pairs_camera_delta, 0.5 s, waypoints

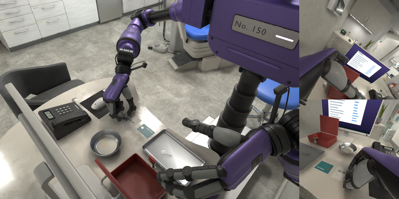R -127 98 1095, 30 87 39, -69 48 -54, 5, tips 30 60 194, 31 106 196, 11 75 124, -17 70 111, -37 69 101. L 84 143 581, -85 -6 53, 42 -67 61, 168, tips 26 18 216, 37 -182 218, 7 -183 219, -22 -184 213, -49 -181 180. Camera 828, 1 -73 -68

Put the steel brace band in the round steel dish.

R: position x=-2 y=+8 z=+5 rotation rx=-0.4 ry=-0.4 rz=-0.4 grip=+7 thumb thumb_x=+0 thumb_y=-5 thumb_z=+2 index index_x=+0 index_y=+3 index_z=+3 middle middle_x=+0 middle_y=+1 middle_z=+5 ring ring_x=+0 ring_y=+0 ring_z=+4 little little_x=+0 little_y=+0 little_z=+4 | L: position x=+0 y=+0 z=+0 rotation rx=+0.0 ry=+0.0 rz=+0.1
